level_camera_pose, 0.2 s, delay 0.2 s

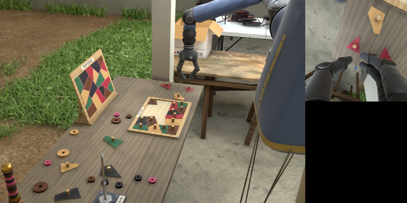R 210 886 1945, 0 100 -1, -100 0 -2, 19, tips 0 -22 177, 15 20 178, -15 20 178. Base. Camera 966, 0 48 88, 100 0 0
R552722736500600499400500498019t500500500i500500500m500500500 B500500500

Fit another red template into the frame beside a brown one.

R553722737501600500400501498019
